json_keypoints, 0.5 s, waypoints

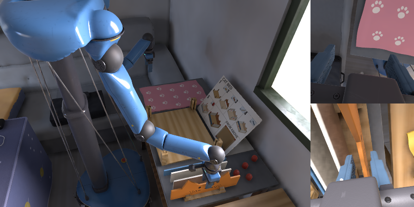R 443 -485 103, 0 0 -100, -3 -100 0, 30. L 378 427 202, 0 0 -100, 0 -100 0, 94. Base. Camera 68 -931 1082, 19 72 -67, 97 -26 0
{"right": {"points": [442.5, -484.7, 222.7, 443.4, -459.8, 102.7, 441.9, -509.5, 102.7]}, "left": {"points": [377.5, 426.4, 322.2, 378.0, 369.7, 202.1, 377.9, 483.7, 202.3]}, "base": [0.0, 0.0, 0.000]}

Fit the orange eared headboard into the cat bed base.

{"right": {"points": [441.9, -484.6, 181.6, 443.1, -459.9, 61.6, 441.6, -509.6, 61.6]}, "left": {"points": [377.3, 426.3, 322.3, 377.9, 369.6, 202.2, 377.7, 483.6, 202.4]}, "base": [0.1, 0.1, 0.000]}
